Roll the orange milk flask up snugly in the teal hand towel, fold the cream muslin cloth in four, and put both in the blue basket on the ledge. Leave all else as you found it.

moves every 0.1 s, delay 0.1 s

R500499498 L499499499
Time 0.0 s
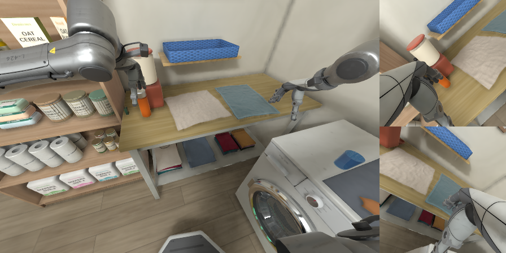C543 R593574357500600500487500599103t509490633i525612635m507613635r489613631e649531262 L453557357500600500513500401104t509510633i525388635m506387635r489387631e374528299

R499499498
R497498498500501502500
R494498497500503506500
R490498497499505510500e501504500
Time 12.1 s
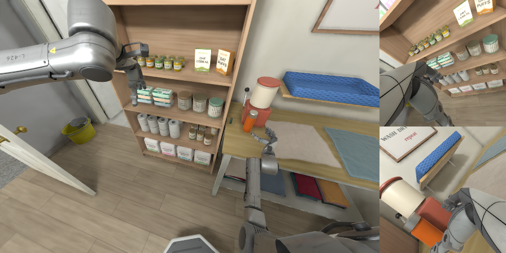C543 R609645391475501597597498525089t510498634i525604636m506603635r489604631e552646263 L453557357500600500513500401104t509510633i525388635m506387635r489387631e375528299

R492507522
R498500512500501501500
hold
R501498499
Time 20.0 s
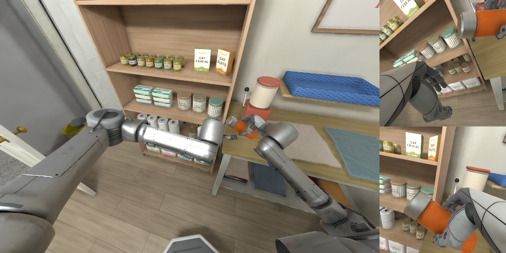C543 R568616371465586538534474590050t513518634i525584635m507585635r489585631e620622263 L519625351500600500509500400044t514479634i525419635m506419635r489418631e432570325

Rt500524495 B508483492
Rt500525495 B511475488
R502499500t500525494i499487498 B514468484
Rt500525494 L502499499 B517463481
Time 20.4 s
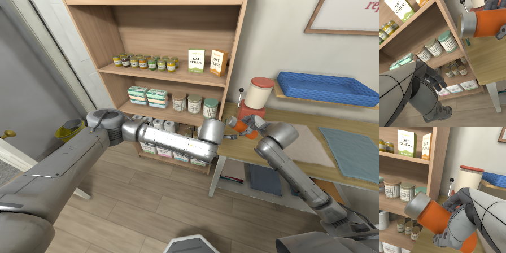C543 R569616371465586538534474590050t513518634i525584635m506585635r489585631e621622263 L520625351500600500509500400044t514479634i525419635m506419635r489418631e433570325

Rt500525494 B519457478
Rt500526494 B522451475
Rt500526494 B524446472
Rt500526495 B525443470
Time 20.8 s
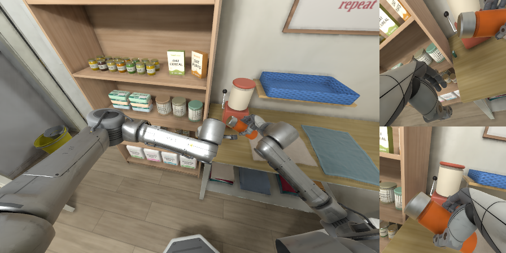C543 R569616371465586538534474590050t513518634i525584635m506585635r489585631e621622263 L520625351500600500509500400044t514479634i525419635m506419635r489418631e433570325

Rt500526495 B527439468
Rt500526495 B528436467
Rt500525495 B529434466
Rt500525495 B529433466
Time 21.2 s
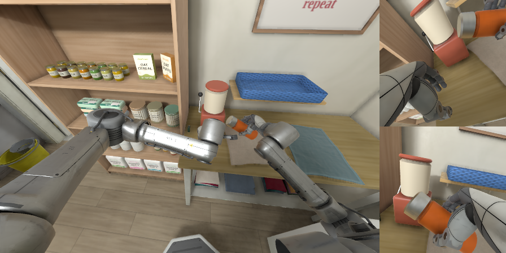C543 R568617371465586538534474590050t513518634i525584635m506584635r489585631e616622262 L520625351500600500509500400044t514479634i525419635m506419635r489418631e428570321

Rt500525495i499488498m500494499 B530432465
Rt500525495 B529432466
Rt500525495 B529433466
Rt500524495 B528435467
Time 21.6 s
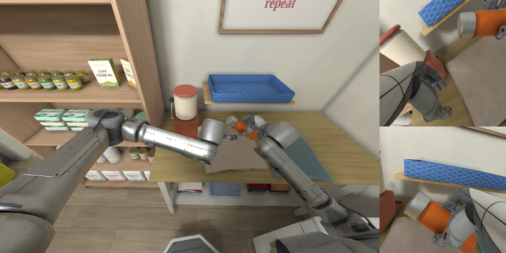C543 R568617371464586538534474591050t513518634i524584635m506585635r489585631e620622262 L519625351500600500509500400044t514479634i525419635m506419635r489418631e432570324

Rt500524495 B527438468
Rt500524495 B526442470
Rt500525495 B524447472
Rt500525494 B522451474
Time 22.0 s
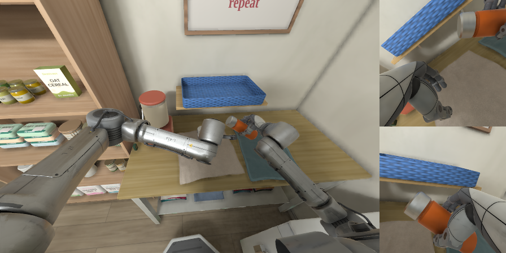C543 R568617371464586538534474591050t513518634i524584635m506585635r489585631e619622262 L519625351500600500509500400044t514479634i525419635m506419635r489418631e431570324

Rt500525494 B519456478
Rt499525494 B517462481
Rt499526494i499487498m500493498 B515468484
Rt499526494i499486498 B512475487
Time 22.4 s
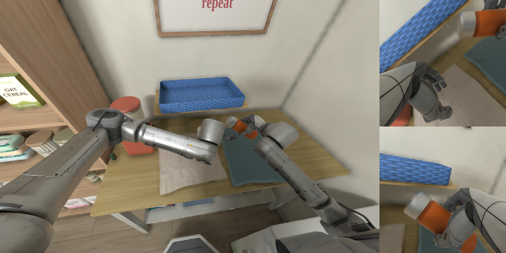C543 R568617371464585538534474591050t513518634i524584635m506585635r489585631e619622262 L519625351500600500509500400044t514479634i525419635m506419635r489418631e431570324

Rt499526494 B508482490
Rt499526494 B505490494
Rt499527494
Rt499527494
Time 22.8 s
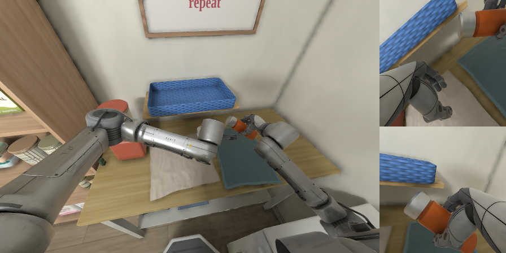C543 R567616371464585538534474591050t513518634i524584635m506585635r489585631e619622262 L519625350500600500509500400044t514479634i525419635m506419635r489418631e431570324

R498498498500500499500t499527494
Rt499526494
Rt499526494m500493499
Rt499526494i500487498
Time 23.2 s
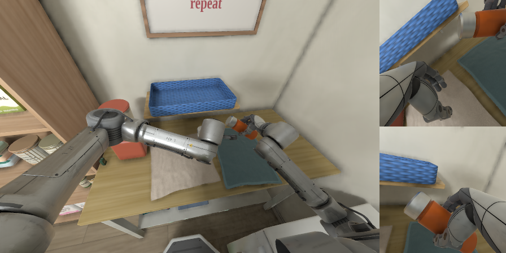C543 R568617371465586538534474591050t513518634i524584635m506585635r489585631e620622263 L519625351500600500509500400044t514479634i525419635m506419635r489418631e432570324

Rt499526494
Rt499526494
Rt499525494i499487498
R499498499t499525494
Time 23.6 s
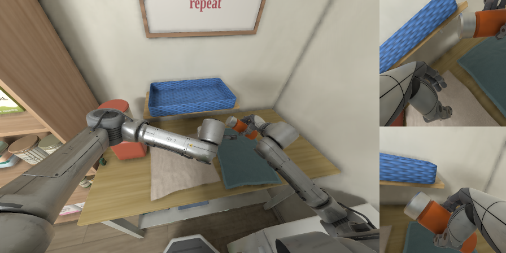C543 R568616371465586538534474591050t513518634i525584635m507585635r489585631e620622263 L519625351500600500509500400044t514479634i525419635m506419635r489418631e432570324

Rt498525495
R501502496499499498500t498525495 L500501496
R502507492497497496500t498525495 L501504493
R504515487495494493500t498525495 L502507488
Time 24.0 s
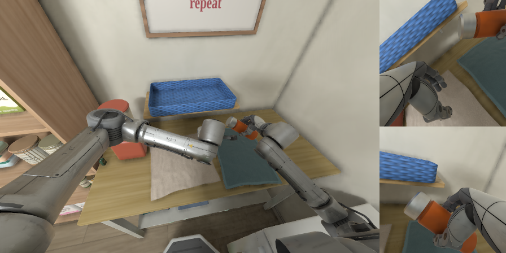C543 R569618370467587535531475592050t513518634i525584635m506584635r489585631e621621262 L520626350500600500509500400044t514479634i525419635m506419635r489418631e432571324

R506522484493492491500t498525495i499488499m500494499 L503510485
R508528481492490489500t498525495 L504514481
R509531479491489488500t498525495 L505516478
R509532478491489487500t498524495i499488498 L505518475
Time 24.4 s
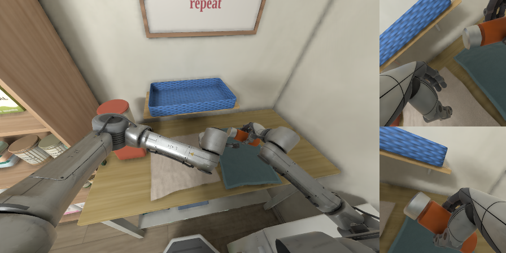C543 R573631362477595521515482597050t513518634i525584636m507585635r489585631e628615257 L522632343500600500509500400044t514479634i525419635m506419635r489418631e435576323

R508532478490489487500t498523495 L506520473e510515496
R508532479490489487500t498523495 L506521473e511515495
R509533479491489487500t498523495 L506521473e511517494
R507534483493491489500t498524495 L506520474e511516494
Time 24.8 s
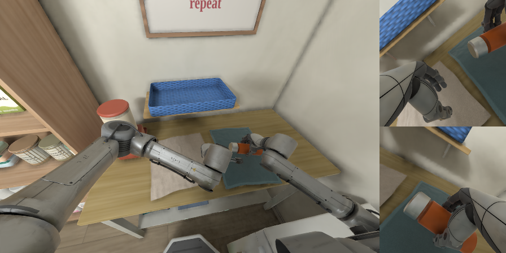C543 R577646353493600505497494600050t513518634i525584636m507585635r489585631e633609254 L524641332500600500509500400044t514479634i525419635m506419635r489418631e439583321

R504534488495494493500t498524495 L505519474
R501528493497497496500t498524495 L505516478
R500520496t498524495 L504514481
R499513498t498524495 L503511485
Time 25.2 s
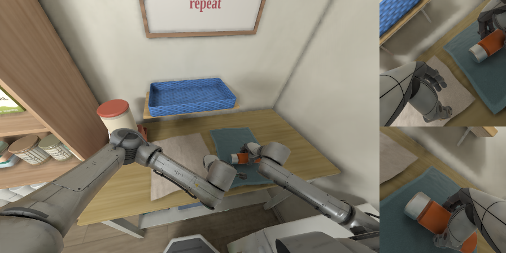C543 R579658350500600500491500600050t513518634i525584636m507585635r489585631e632611252 L527648323500600500509500400044t514479634i525419635m506419635r489418631e443589318

R499510499t498524495 L502508488
R499506499t498524495 L501504492
Rt498525495
Rt498525494i499488498
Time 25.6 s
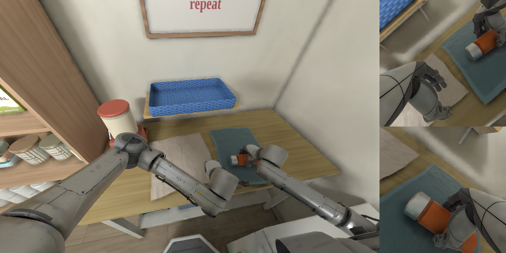C543 R579660350500600501491499600050t513518634i524584635m507584635r489585631e632612252 L528650321500600500509500400044t514479634i525419635m506419635r489418631e445591318

R499504500t498526494m500493498 L499500501
Rt498526494i499486498m500492498r501496499
Rt497523495r501495499
Rt497519496i500488498m500493499
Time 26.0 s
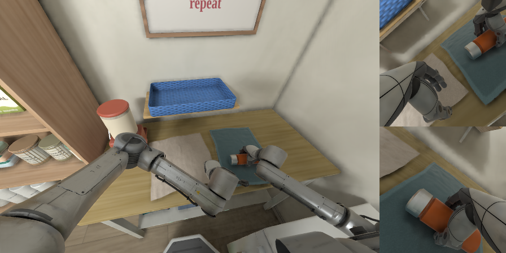C543 R579662350500600500491500600042t514523633i524582635m507582634r489584631e631613251 L527651320500600500509500400044t514479634i525419635m506419635r489418631e444591317

Rt496515497i500491499m500494499
Rt495512498i500493499m500496499
R499500499t495510498i500495499r499497500
R499503499t497507499i500497500m500498500r500498500
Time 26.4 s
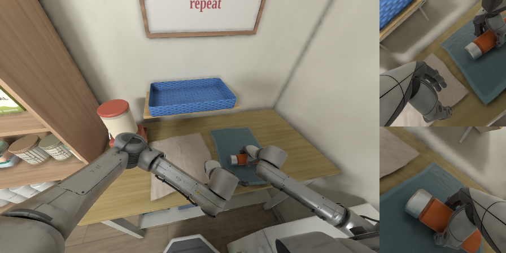C543 R579662350500600500491500600043t514522633i525581635m507582634r489583631e631613251 L527651320500600500509500400044t514479634i525419635m506419635r489418631e444591317

Rt499502500i500499500m500499500r500499500
Rt500500499i500501500m500501500r501501500
Rt500499500r500502500
Rt500499500i500502500m500502500r500502500
